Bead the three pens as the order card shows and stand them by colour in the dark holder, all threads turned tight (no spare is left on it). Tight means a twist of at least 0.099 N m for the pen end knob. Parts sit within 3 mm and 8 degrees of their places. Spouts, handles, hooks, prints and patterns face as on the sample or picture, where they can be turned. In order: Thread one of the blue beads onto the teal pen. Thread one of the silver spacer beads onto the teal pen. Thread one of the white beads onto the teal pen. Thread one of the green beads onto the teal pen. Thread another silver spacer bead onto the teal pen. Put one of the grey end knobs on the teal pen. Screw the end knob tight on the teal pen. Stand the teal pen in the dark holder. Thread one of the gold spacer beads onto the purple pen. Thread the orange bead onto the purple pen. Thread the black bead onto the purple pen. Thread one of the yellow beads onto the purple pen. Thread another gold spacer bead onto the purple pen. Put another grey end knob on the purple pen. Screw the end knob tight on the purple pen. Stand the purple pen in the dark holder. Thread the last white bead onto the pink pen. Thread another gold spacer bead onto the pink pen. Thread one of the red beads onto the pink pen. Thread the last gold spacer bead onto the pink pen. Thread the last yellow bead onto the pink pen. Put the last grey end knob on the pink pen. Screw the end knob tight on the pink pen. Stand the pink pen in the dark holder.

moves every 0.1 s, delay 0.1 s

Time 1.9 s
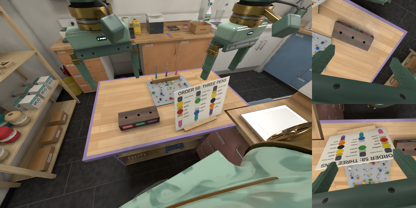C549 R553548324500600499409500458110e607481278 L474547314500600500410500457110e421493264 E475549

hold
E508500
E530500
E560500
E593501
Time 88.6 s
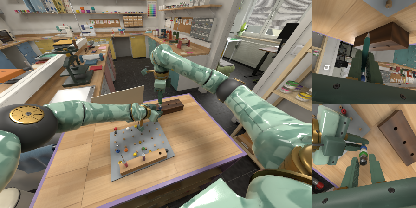C541 R508586361500600500514500599021e571553332 L510611363558557558430499571010e440541282 E475541

R500499499500500500500
hold
R500499499500512500500
R500499499500533500500
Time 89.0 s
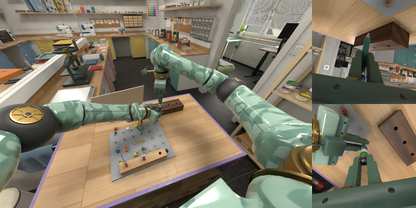C541 R508586361500600500517500599012e571553332 L510611363558557558430499571010e439541282 E475541

R500499500500548500500
R500499500500553500500
R500499499500553500500
R500499499500554500500
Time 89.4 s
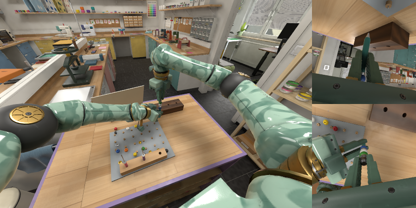C541 R508586361500600500576500565012e573548332 L510611363558558558430500571010e440541282 E475541

R500499499500554500500
R500499500500554500500
R500499500500553500500
R500499500500553500500
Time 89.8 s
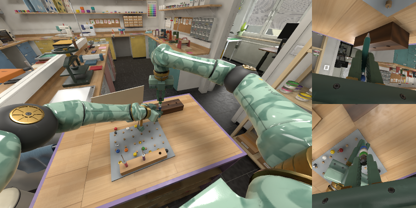C541 R508586360500600499599500489012e574542332 L510611363558558558430499571010e440540282 E475541

R499499500501553500500
R499498500501554500500
R499498499500553500500
R500499499500553500500
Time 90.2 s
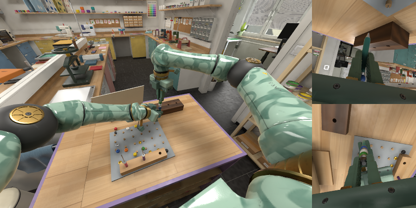C541 R508586361500600499561500421012e575536332 L510610363558557558429499571010e440541282 E475541

R500499500501553500500
R500499500501553500500
R499498500500553500500
R499498500500553500500
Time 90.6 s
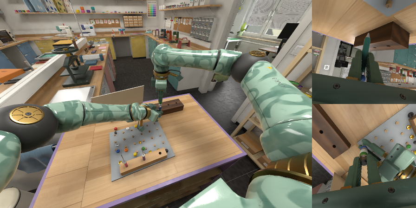C541 R508586360500600500486500401012e575531331 L510611363558557558430499571010e439541282 E475541

R500499500501553500500
R500499499501554500500
R500498499500554501500
R499498499500553501500
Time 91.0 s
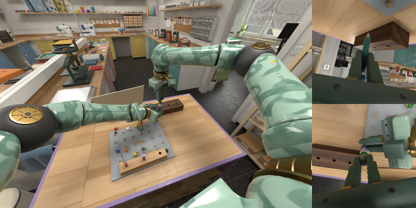C541 R508586361500600500419500442012e574526331 L510610363558557558429500571010e439541282 E475541

R499499500500552500500
R499499499500552500500
R499498499500553500500
R499498499500554500500
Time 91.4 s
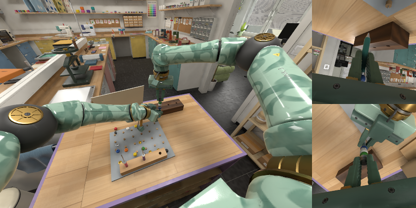C541 R508586360500600500402500517012e573520330 L509610363558557558429500571010e439541282 E475541

R499498499500553501500
R499499499501553501500
R499499499501542500500
R499498499500520500500
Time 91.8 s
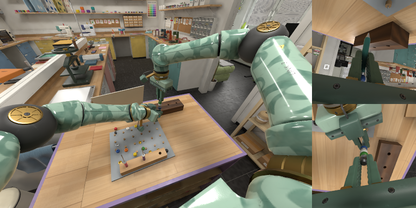C541 R508586361501600500442500582012e571514328 L509610363558557558429500571010e439541282 E475541

R499498500500505501500
hold
hold
R499499499500499501510
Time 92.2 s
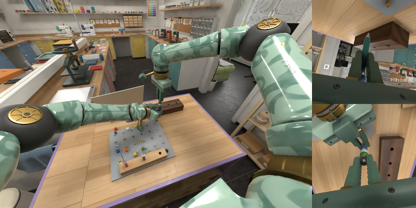C541 R508586361501600500451500587012e570513328 L509610363558557558429500571010e439541282 E475541

R499499499500499501509
hold
hold
R500500499500488500500
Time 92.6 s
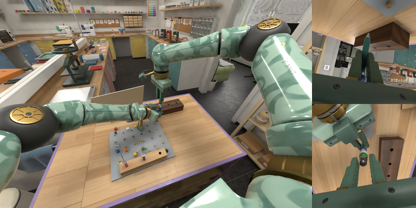C541 R508586361500600500451500587021e570513328 L510611362558557558430499571010e440541282 E475541

R500499499501467500500
R501499500501452500500e504510503
R501500500500447499500
R500500499500447499500
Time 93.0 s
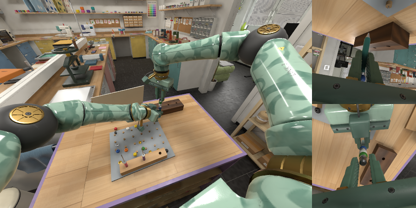C541 R508586361500600500414500551021e572516328 L510611363558557558430499571010e439540282 E475541

R500500499500447500500
R500500500500448500500
R501500500500447500500
R500499499500446500500
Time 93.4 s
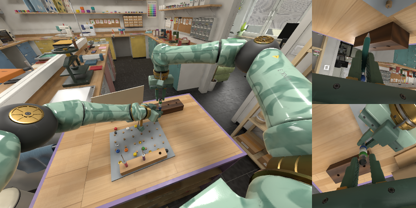C541 R508586361500600500403500474021e573522330 L510610363558557558430499571010e439540282 E475541

R500499499501447500500
R500500499501448500500
R501500499500447500500
R501500500500448500500
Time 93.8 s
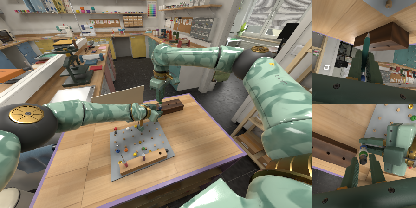C541 R508586360500600500451500413021e575528331 L510610363558557558430499571010e440540282 E475541

R500500500500447500500
R500500499500447500500
R500499499501447500500
R500499499501447500500
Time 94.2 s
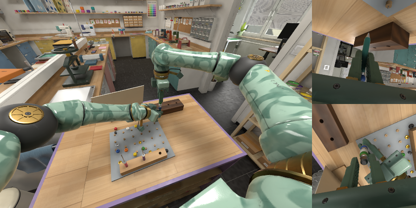C541 R508586360500600499528500404021e575534332 L510610363558557558430499571010e440540282 E475541

R500500499500447500500
R500500499500447500500
R500500500501447500500
R501500499501447500500
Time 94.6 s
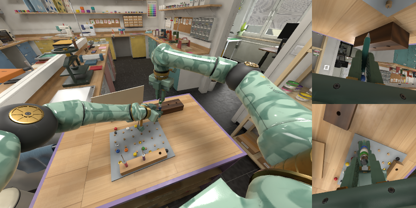C541 R508586360500600500588500453021e575539332 L510610363558557558430499571010e440540282 E475541

R501500499500447500500
R500499499500447500500
R500499500500447500500
R500500500500448500500
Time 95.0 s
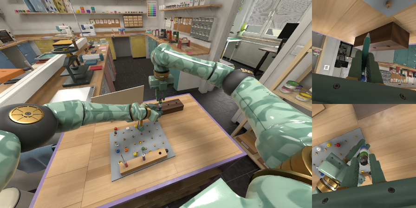C541 R508586360500600500595500531021e574545332 L510610363558557558430499571010e440540282 E475541

R500500499500448500500
R500500499501447500500
R500500499501447500500
R500500499500459500500
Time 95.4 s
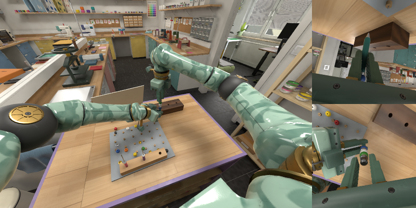C541 R508586360500600500545500589021e572550332 L510610363558557558430499571010e440540282 E475541

R500499500500480500500
R500499500500495500500
hold
R500500499500500500478
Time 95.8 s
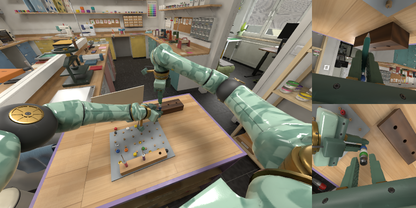C541 R508586361500600500518500598021e571553332 L510610363558557558430499571010e440540282 E475541

hold
hold
hold
R500499499500513500500
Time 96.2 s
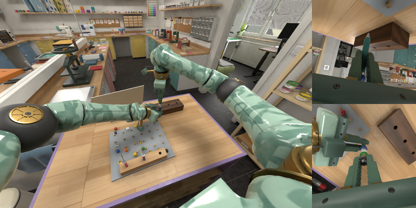C541 R508586361500600500518500598012e571553332 L510611363558557558430499571010e440540282 E475541

R500499499500534500500
R500499499500548500500
R500499500500553500500
R500499500500553500500
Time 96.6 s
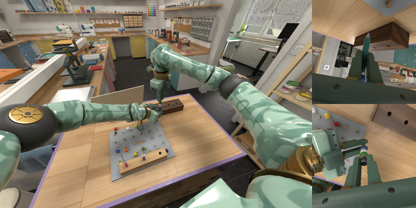C541 R508586360500600500565500576012e572549332 L510610363558557558430499571010e439540282 E475541

R500499499500553500500
R500499499500553500500
R500499499500554500500
R500499499500554500500
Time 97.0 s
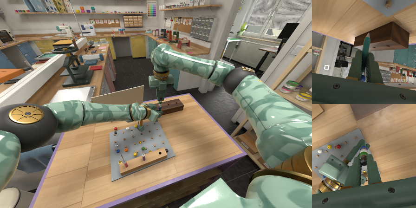C541 R508586360500600499600500506012e574543332 L510610363558557558430499571010e439540282 E475541

R499499500501554500500
R499499500501552500500
R499498499500553500500
R500498499500554500500
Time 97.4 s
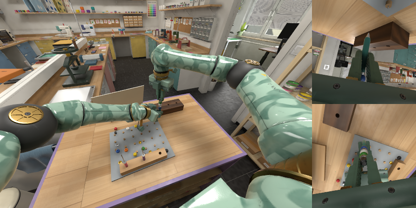C541 R508586361500600500573500432012e575537332 L510610363558557558429499571010e439541282 E475541

R500499499500553500500
R499499500500553501500
R499499500500554500500
R499498500500554500500
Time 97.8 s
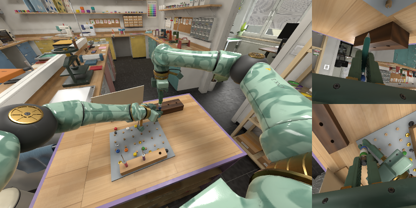C541 R508586360500600499502499400012e575532332 L509610363558557558429500571010e439541282 E475541

R499498499501553500500
R500499499501553500500
R500499500500553501500
R500499500500554501500
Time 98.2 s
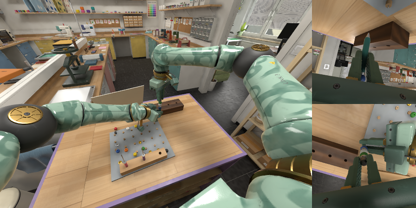C541 R508586360500600500430500429012e574527331 L510610363558557558429500571010e439541282 E475541

R499498500500553500500
R499498499500553500500
R499498499501553500500
R499498499501554500500
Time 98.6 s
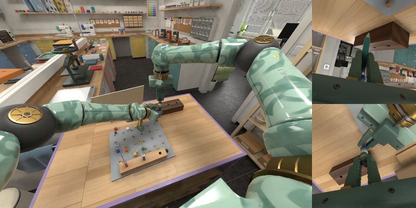C541 R508586360500600500400500501012e573521330 L510610363558557558429500571010e439541282 E475541

R499498500500553500500
R499499500500553501500e493483496
R499499500500553501500
R499498499501542500500
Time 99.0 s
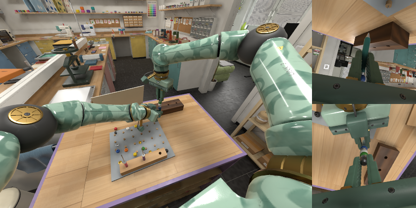C541 R508586361500600500431500572012e571515328 L509611363558557558429500571010e439541282 E475541

R499498499501521500500
hold
hold
R500499500500499501510
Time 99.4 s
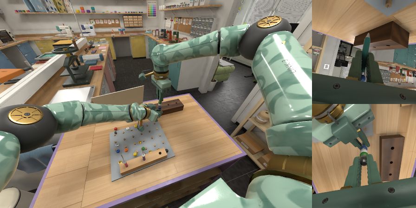C541 R508586361501600500455500589012e569512327 L509610363558557558429500571010e439541282 E475541

R499499499500499501508
R500499499
hold
R500500500500496500500
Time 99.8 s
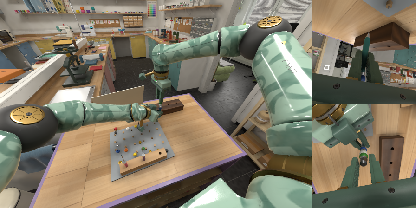C541 R508586361500600500454500589020e570512327 L510611363558557558430499571010e440541282 E475541

R500500499500477500500
R501499499500458500500
R501499500501449500500
R500500500501447500500
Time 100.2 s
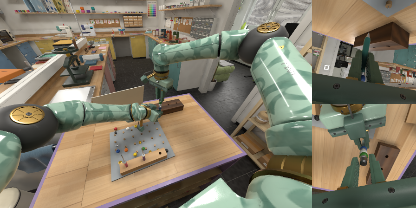C541 R508586361500600500422500562020e571515328 L510611363558557558430499571010e440541282 E475541

R500500499500446500500
R500500499500447500500
R500500500500447500500
R500500499500447499500
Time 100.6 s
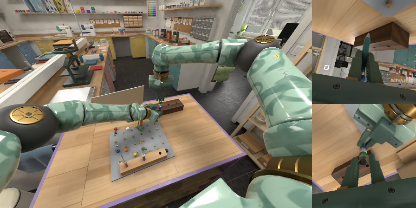C541 R508586361499600500401499487020e573521330 L510611363558557558430499571010e440541282 E475541

R500500499501447500500
R500499499501446500500
R501499499500447500500
R501500500500447500500
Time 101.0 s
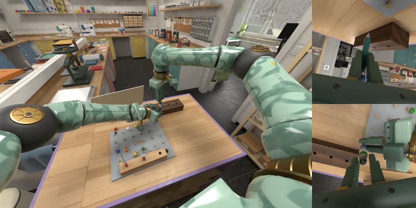C541 R508586360500600500440500420020e574527331 L510611363558557558430499571010e439541282 E475541

R500500500500447500500
R500500499500446500500
R500499499501447500500e500508501
R500500499501447500500
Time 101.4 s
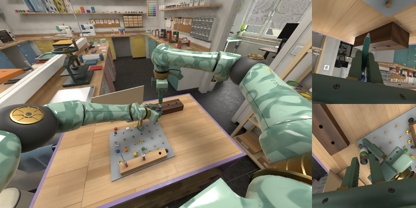C541 R508586361500600499517499401020e575533332 L510611363558557558430499571010e440541282 E475541

R500500499500447500500
R500500499500447500500
R500499499500447500500
R500499499501448500500
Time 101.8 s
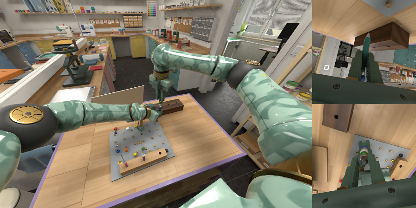C541 R508586360500600499582500443020e575538332 L510611363558557558430499571010e440541282 E475541

R500500500501447500500
R501500500500447500500
R501500500500447500500
R500500499500447500500
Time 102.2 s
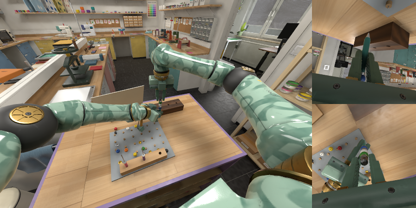C541 R508586361500600500598500519020e574543332 L510611363558557558430499571010e440541282 E475541

R500500499500446500500
R500500499500447500500
R500500499500447500500
R500499499500450500500
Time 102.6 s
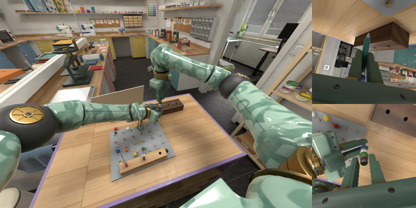C541 R508586361500600500554500584020e572549332 L510611363558557558430499571010e440541282 E475541

R500499500501470500500
R500500500500489500500
hold
R500500499500501500479
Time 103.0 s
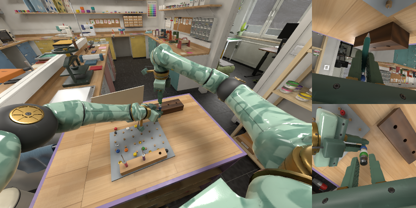C541 R508586361501600500519500598020e571552332 L510611363558557558430499571010e440541282 E475541

hold
hold
hold
R501499499500503500500
R500499499500522500500
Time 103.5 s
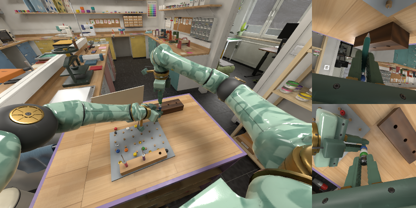C541 R508586361501600500520500598013e571552332 L510611363558557558430499571010e439541282 E475541

R500499499500542500500
R500499500500552500500
R500499500500554500500
R500499499500553500500
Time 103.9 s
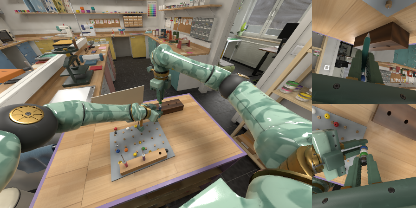C541 R508586361500600500566500575013e573548332 L510611363558557558430499571010e440541282 E475541

R500499499501553500500
R500499499500554500500
R500499499500553500500
R499499499500553500500
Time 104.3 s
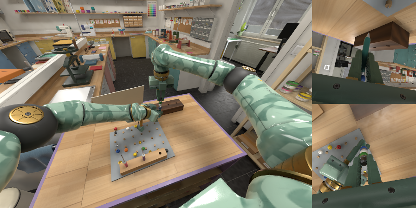C541 R508586361500600500600500504013e574542332 L510611363558557558430499571010e439541282 E475541

R499499499500553500500
R499499499500554500500
R500499499500553500500
R500499499500554500500
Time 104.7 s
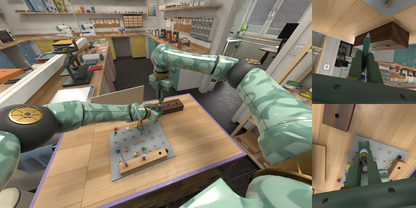C541 R508586361500600499573500431013e575536332 L509611363558557558429499571010e439541282 E475541

R499499500500553500500
R499498500500553500500
R499498500501554500500
R499499499501554500500
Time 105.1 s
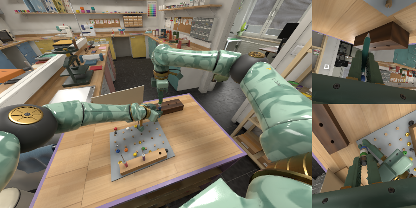C541 R508586361500600499501499400013e575531332 L509610363558557558429500571010e439541282 E475541

R499499499500553500500
R499499500500553500500
R499499500500553500500
R500498500501553501500
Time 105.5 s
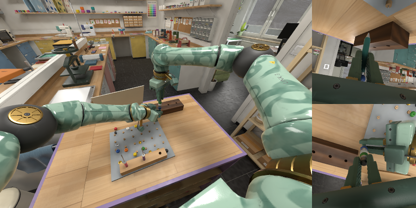C541 R508586360500600500429500430013e574526331 L509610363558557558429500571010e439541282 E475541

R500498500501554500500
R499498499500554500500
R499499500500554500500
R499499500500553500500
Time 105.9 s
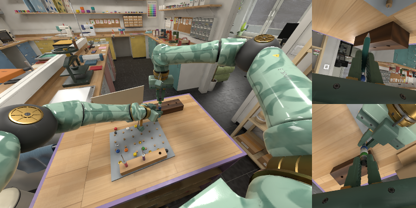C541 R508586361500600500400500503013e573520330 L509610363558557558429500571010e439541282 E475541

R499498500501553501500
R499498499501553501500
R499498499500550500500
R499498499500531500500
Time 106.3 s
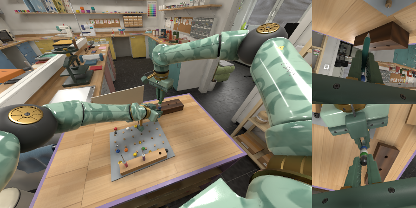C541 R508586361500600500433500574013e571514328 L509610363558557558429500571010e439541282 E475541

hold
hold
hold
R499499500500500501510
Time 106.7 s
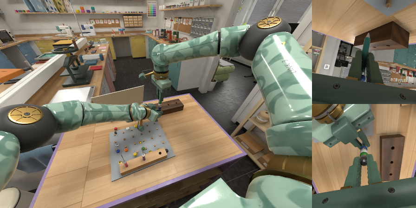C541 R508586360501600500456500590013e570512328 L509610363558557558430500571010e439541282 E475541

R499499500500500501508
hold
hold
R500499499500487500500
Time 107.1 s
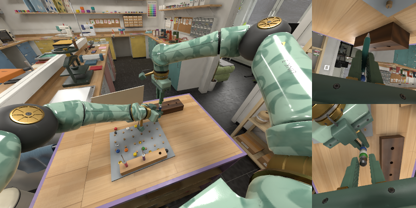C541 R508586361500600500456500590021e570512328 L510611362558557558430499571010e440541282 E475541

R500499499501466500500
R501500499501452500500
R501500499500447500500
R500500500500446499500e503511503
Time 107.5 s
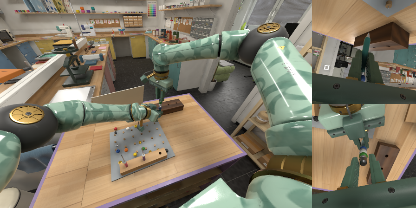C541 R508586360500600501423499563021e572516329 L510611363558557558430499571010e440541282 E475541

R500500500500447499500
R500499499500447500500
R501500499500447500500
R501500500500446500500
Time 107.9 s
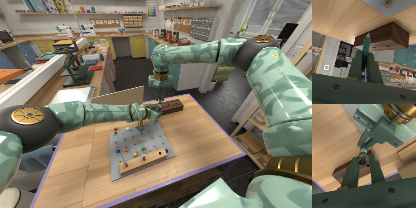C541 R508587361500600500401500489021e573522330 L510611363558557558430499571010e440541283 E475541

R500500500500446500500
R500499499501447500500
R500499499501447500500
R501500499500448500500
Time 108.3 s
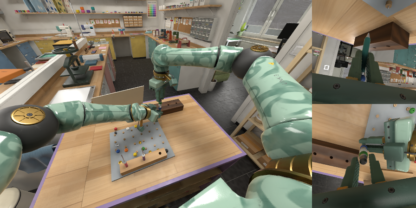C541 R508587361500600500440500420021e574528331 L510611363558557558430499571010e440541282 E475541

R501500499500447500500
R500500500500447500500
R500500499500446500500
R500500499501447500500
